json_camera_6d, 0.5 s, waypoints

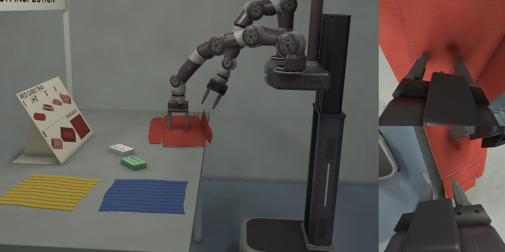R 96 -111 2238, -44 86 25, -90 -44 -5, 50. L -55 0 2170, -1 97 26, 100 3 -5, 70. Base. Camera 580, 1 -97 -26
{"right": {"position": [0.096, -0.111, 2.238], "rotation": [-0.064, 0.245, -0.967, -0.897, -0.439, -0.052], "gripper": 0.050}, "left": {"position": [-0.055, 0.000, 2.170], "rotation": [0.058, -0.260, 0.964, 0.998, 0.027, -0.053], "gripper": 0.070}, "base": [0.000, 0.000, 0.000]}

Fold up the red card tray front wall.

{"right": {"position": [0.093, -0.104, 2.221], "rotation": [-0.051, 0.255, -0.966, -0.920, -0.387, -0.054], "gripper": 0.050}, "left": {"position": [-0.056, -0.022, 2.165], "rotation": [0.057, -0.261, 0.964, 0.998, 0.028, -0.052], "gripper": 0.070}, "base": [0.000, 0.000, 0.000]}
